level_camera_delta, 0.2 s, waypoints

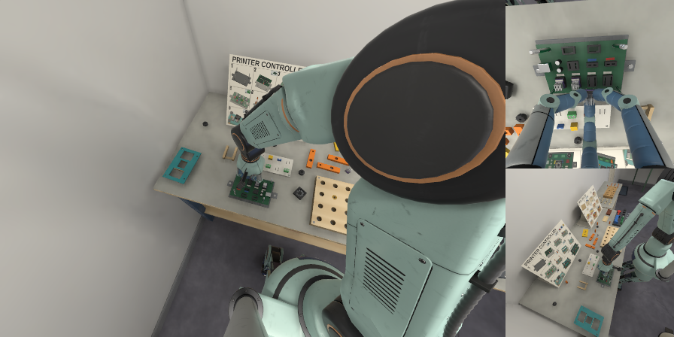R -5 593 272, 1 100 1, -66 0 75, 10, tips 0 -13 146, 12 7 146, -11 6 146. Base. Camera 669, 0 89 45, 100 0 0

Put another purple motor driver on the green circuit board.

R494524494499494501490t500510495i487490491m513493492 B500499500
